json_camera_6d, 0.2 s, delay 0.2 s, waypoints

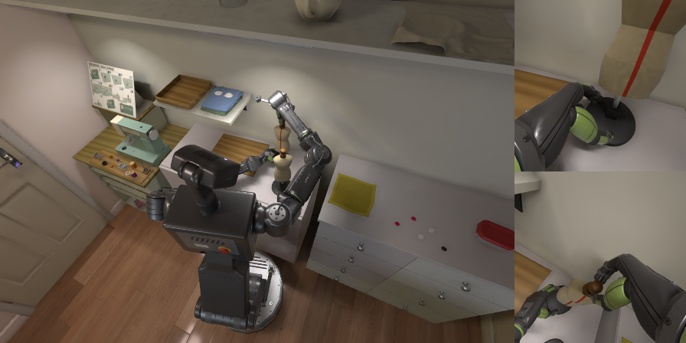R 130 -264 1227, 8 61 79, 41 -74 53, 25, tips 14 26 124, 24 67 126, 6 66 125, -10 43 55, -22 42 51. L 123 -80 1457, 77 27 57, 10 84 -53, 66, tips 16 -6 124, 24 -87 125, 6 -87 125, -10 -40 66, -21 -39 60. Base. Camera 1147, -7 -60 -80
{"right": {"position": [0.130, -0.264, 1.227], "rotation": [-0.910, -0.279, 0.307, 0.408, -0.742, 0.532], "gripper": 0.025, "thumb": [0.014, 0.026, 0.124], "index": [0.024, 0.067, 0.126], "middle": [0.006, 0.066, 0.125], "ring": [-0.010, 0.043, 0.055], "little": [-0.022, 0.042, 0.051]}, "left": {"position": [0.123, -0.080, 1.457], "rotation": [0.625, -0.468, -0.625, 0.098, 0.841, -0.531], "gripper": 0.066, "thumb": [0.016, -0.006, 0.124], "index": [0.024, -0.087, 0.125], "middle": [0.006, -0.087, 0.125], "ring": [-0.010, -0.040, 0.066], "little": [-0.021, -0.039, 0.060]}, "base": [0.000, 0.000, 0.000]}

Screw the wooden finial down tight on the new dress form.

{"right": {"position": [0.132, -0.264, 1.229], "rotation": [-0.894, 0.391, -0.218, -0.441, -0.691, 0.572], "gripper": 0.030, "thumb": [0.014, 0.024, 0.124], "index": [0.024, 0.070, 0.126], "middle": [0.006, 0.068, 0.125], "ring": [-0.010, 0.041, 0.060], "little": [-0.021, 0.039, 0.055]}, "left": {"position": [0.122, -0.073, 1.466], "rotation": [0.637, -0.467, -0.613, 0.099, 0.839, -0.536], "gripper": 0.050, "thumb": [0.008, -0.011, 0.124], "index": [0.024, -0.087, 0.125], "middle": [0.004, -0.082, 0.125], "ring": [-0.010, -0.040, 0.065], "little": [-0.021, -0.039, 0.060]}, "base": [0.000, 0.000, 0.000]}
